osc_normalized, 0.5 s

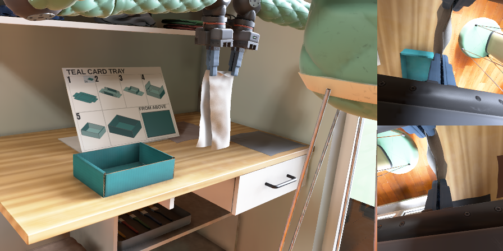R 545 -276 1109, 2 15 -99, 99 -16 -1, 3. L 558 -187 1111, -2 -5 -100, -98 19 1, 2. Base. Camera -83 670 1221, 62 -74 -25, -75 -65 7

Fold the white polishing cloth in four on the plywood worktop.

[-0.042, -0.162, -0.274, -0.005, 0.002, -0.007, 1.00, -0.041, -0.159, -0.275, 0.000, 0.000, 0.000, 1.00, 0.000, 0.000, 0.000]
